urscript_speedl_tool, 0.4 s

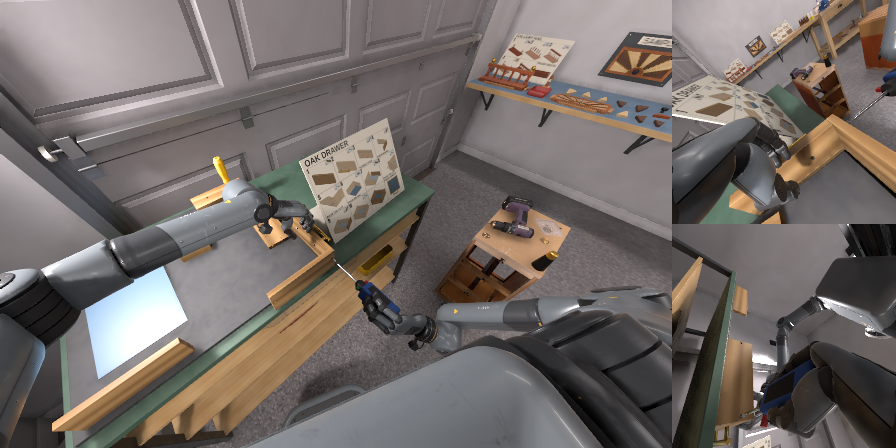R 101 593 248, -65 -8 76, -59 -58 -56, 36, tips 17 20 123, 26 71 125, 6 75 125, -14 68 122. L -111 536 443, 8 100 0, -79 6 -61, 29, tips 17 -23 123, 26 -70 124, 6 -68 124, -15 -70 121. Base. Camera 635, 0 75 66, 100 0 0

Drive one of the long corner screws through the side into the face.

speedl(in_tool([0.001, -0.003, 0.005, 0.00, 0.00, 0.00]), a=5) # right
rq_move(197) # right
set_thumb([0.000, 0.000, 0.000]) # right
set_index([0.000, 0.000, 0.000]) # right
set_middle([0.000, 0.000, 0.000]) # right
set_ring([0.000, 0.000, 0.000]) # right
speedl(in_tool([0.000, 0.000, 0.001, 0.00, 0.00, 0.00]), a=5) # left
rq_move(168) # left
set_thumb([0.000, 0.000, 0.000]) # left
set_index([0.000, 0.000, 0.000]) # left
set_middle([0.000, -0.007, 0.003]) # left
set_ring([0.000, 0.000, 0.000]) # left
set_base([0.000, 0.000, 0.000])
